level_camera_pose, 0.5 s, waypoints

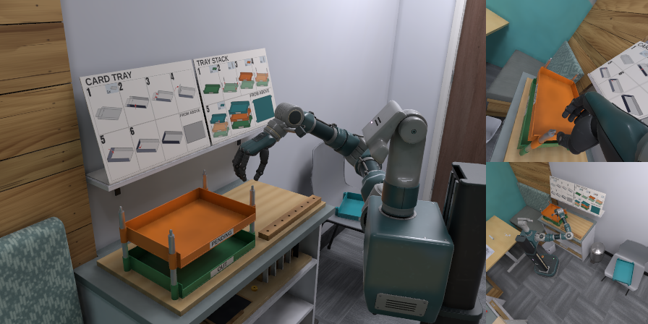R 22 514 1192, -17 98 -8, -88 -19 -43, 28, tips 15 26 124, 21 68 126, 4 68 125, -12 69 122, -27 71 110. Base. Camera 1566, 0 36 93, 100 0 0
R506629548483598492412481457028t500500500i500500500m500500500r500500500l500500500 B500500500

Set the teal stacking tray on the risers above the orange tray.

R490626558473587460446452431028m500501501l500499500
